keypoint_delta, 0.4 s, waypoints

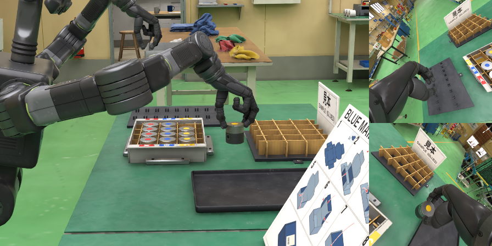R 124 370 1394, 3 100 0, 97 -2 24, 41, tips 15 17 124, 24 73 126, 7 73 125, -10 42 56, -22 41 51. L -126 229 1874, 0 100 0, -99 0 -17, 13, tips 15 -32 124, 23 -61 125, 6 -61 125, -10 -40 65, -21 -39 60. Base. Camera 486, 0 26 97, 100 2 0

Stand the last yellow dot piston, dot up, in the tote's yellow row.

R458499591517500498482501507t501514498i499494499m500495499r500500500l501500500 L500500500t500499500i500500500m500500500r500500501l500500499 B500500500
